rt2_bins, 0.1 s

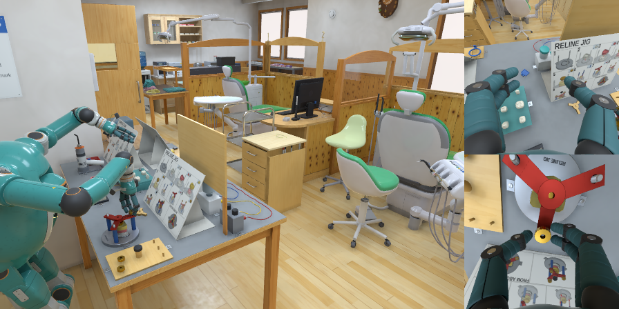R 464 -151 103, 1 -1 -100, -52 86 -1, 28, tips 0 -23 145, 12 22 146, -12 22 147. L 484 215 314, 82 -5 -57, -3 -100 5, 73, tips 0 46 145, 12 -45 147, -12 -44 147. Base. Camera 549 -1422 801, 26 90 -35, 96 -28 -1

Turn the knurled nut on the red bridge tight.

0 128 129 128 127 128 171 198 128 128 128 128 128 128 128 128 128 128 128 128 128 128 128 106 128 128 128 128 128 128 128 128 128 128 128 128
